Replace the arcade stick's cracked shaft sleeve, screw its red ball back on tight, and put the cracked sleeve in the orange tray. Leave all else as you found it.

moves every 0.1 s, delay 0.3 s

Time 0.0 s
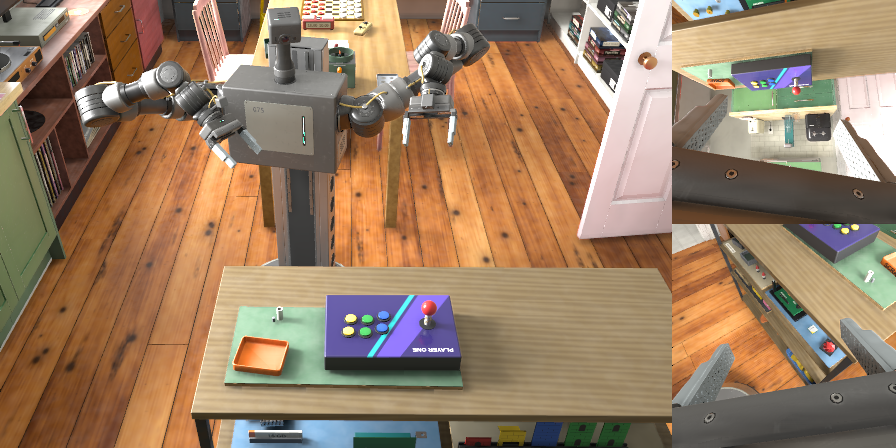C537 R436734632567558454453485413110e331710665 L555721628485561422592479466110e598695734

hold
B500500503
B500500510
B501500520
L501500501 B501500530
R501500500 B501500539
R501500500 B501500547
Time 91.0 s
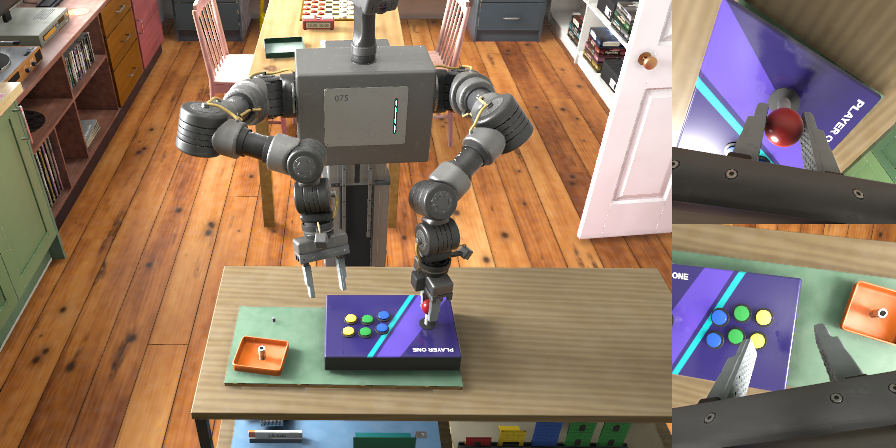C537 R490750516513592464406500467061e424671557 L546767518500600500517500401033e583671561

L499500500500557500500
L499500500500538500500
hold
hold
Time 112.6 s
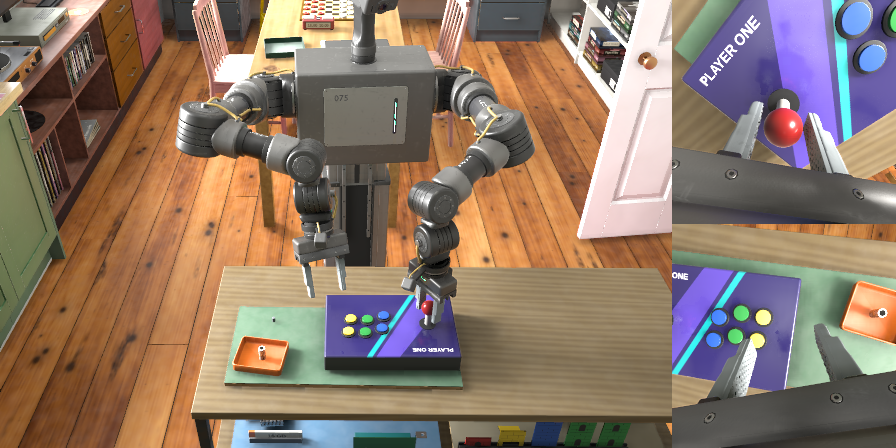C537 R489750516513592464405500467061e424671557 L546768518500600500430500572043e586679560

L500500500500465500460
L500500501500492500460
L500500501500522500500
L499500501500544501490
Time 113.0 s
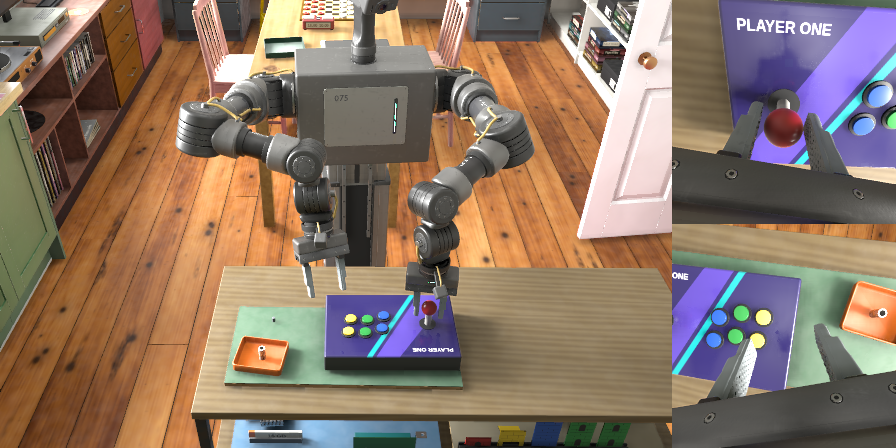C537 R489750516513592464405500467061e424671557 L546768518500600500400500509042e586680559

L499500501500556501490e497487502
L500500501500558500490
L500500501500559501500
L500500501500558500500
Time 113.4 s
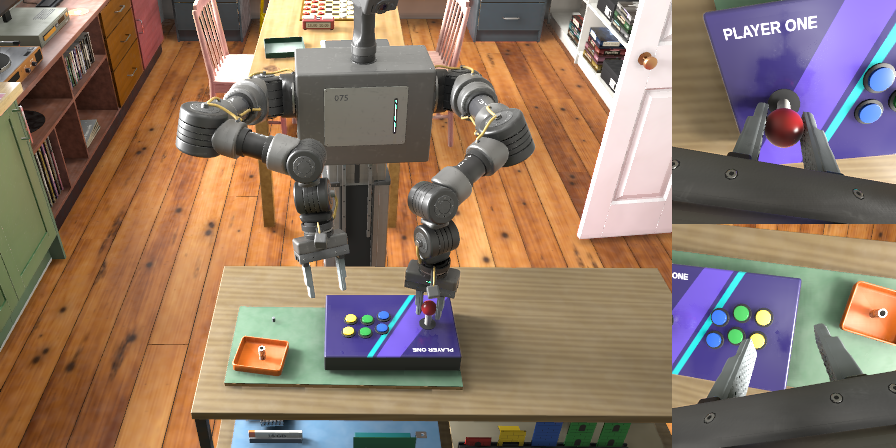C537 R489750516513592464405500467061e424671557 L546768518501600500416501554033e585677560

L500500501500559500500
L500500500501558500500e496493502
L500500500501559500500e498498501
L500500500501559500500e500502500
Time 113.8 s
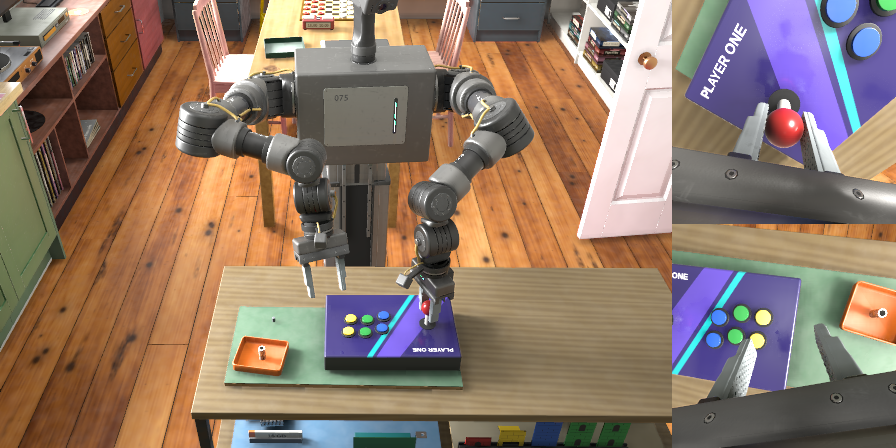C537 R489750516513592464405500467061e424671557 L546768518500600499480501598033e584672561

L500500500501558500500
L500500500500558500500e499499500
L500500500500558500500e500502499
R500500500 L500500500500558500500
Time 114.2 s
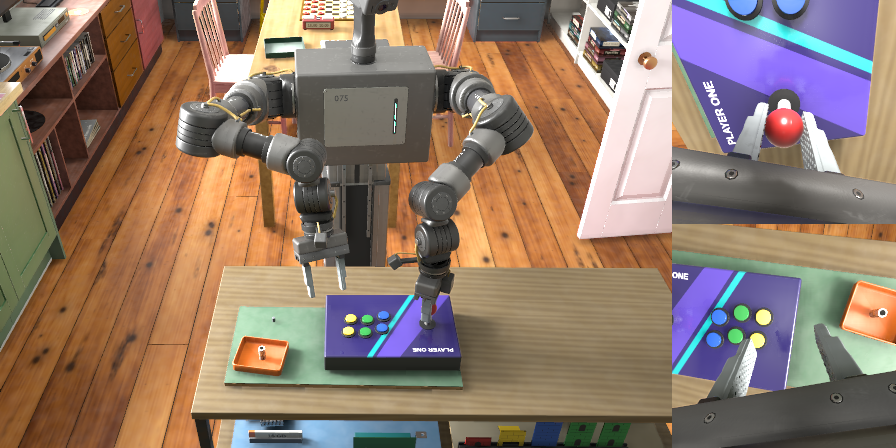C537 R489750516513592464406500467061e424671557 L546768518500600500549500587033e583672561

L500500500500558499500e498499500
L500500500500558499500e499501500
L500500500500559500500e500503499
L500500500500558499500e498500500
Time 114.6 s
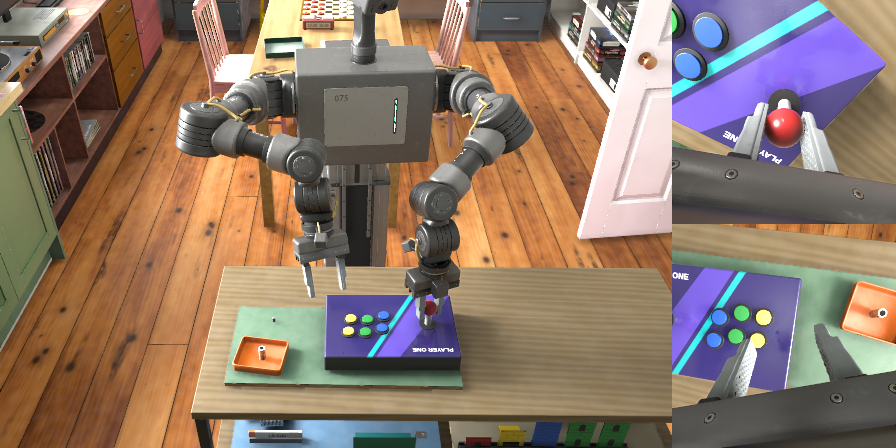C537 R489750516513592464405500467061e424671557 L546768518500600500597501526033e583671561

L500500500500559499500e498500500
L499500500500559500500e499501500
L499500500500559500500
L499500500500558500500e498499500
